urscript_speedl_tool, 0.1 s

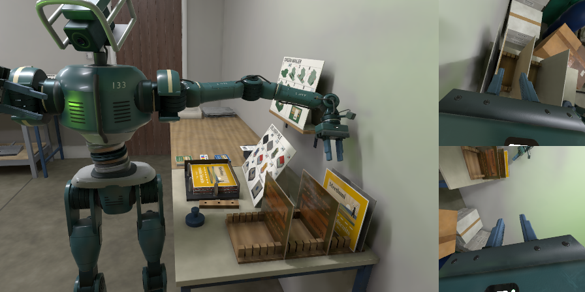R -374 129 562, 95 30 8, 27 -93 23, 33. L 425 359 905, 3 83 -56, -97 -11 -21, 34. Base. Camera 651, 1 34 94, 100 -4 0

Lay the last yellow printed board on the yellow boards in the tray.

speedl(in_tool([0.000, 0.000, 0.000, 0.00, 0.00, 0.00]), a=5) # right
rq_move(178) # right
speedl(in_tool([-0.077, -0.020, 0.100, 0.13, -0.11, 0.07]), a=5) # left
rq_move(177) # left
set_base([0.000, 0.000, 0.00])
